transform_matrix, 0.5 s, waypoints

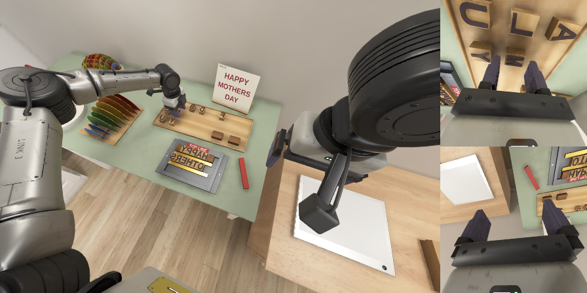R 360 -80 319, 0 0 -100, 0 100 0, 94. L 593 372 43, 0 0 -100, 100 2 0, 45. Camera 220 23 568, 44 17 -88, 36 -93 0
right matrix: -1.000 0.000 0.000 0.360 0.000 1.000 0.000 -0.080 0.000 0.000 -1.000 0.319; gripper: 0.094
left matrix: -0.017 1.000 -0.003 0.593 1.000 0.017 0.000 0.372 0.001 -0.003 -1.000 0.043; gripper: 0.045

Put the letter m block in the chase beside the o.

right matrix: -1.000 0.000 0.000 0.360 0.000 1.000 0.000 -0.079 0.000 0.000 -1.000 0.318
left matrix: -0.018 1.000 -0.002 0.593 1.000 0.018 0.000 0.372 0.000 -0.002 -1.000 0.029; gripper: 0.026
